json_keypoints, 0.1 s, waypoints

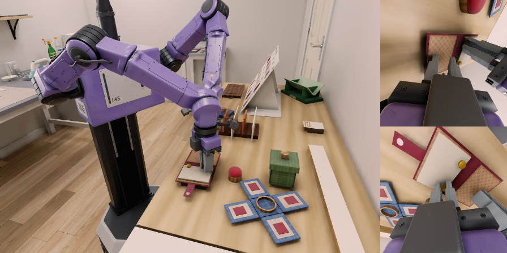R 532 27 846, -1 1 -100, -97 24 1, 13. L 463 83 846, 35 -53 -77, 41 -65 64, 25. Base. Camera 961 -382 1303, -68 56 -47, 66 75 -5
{"right": {"points": [533.3, 25.9, 965.7, 548.2, 22.9, 845.6, 516.5, 30.8, 845.9]}, "left": {"points": [421.5, 147.3, 938.2, 472.4, 68.7, 859.9, 453.9, 97.9, 831.4]}, "base": [0.0, 0.0, 0.000]}

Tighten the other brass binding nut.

{"right": {"points": [534.4, 26.2, 964.7, 554.3, 23.4, 844.5, 512.3, 30.9, 845.0]}, "left": {"points": [423.1, 146.9, 934.4, 472.8, 68.2, 855.1, 453.6, 98.6, 826.3]}, "base": [0.2, 0.0, -0.001]}
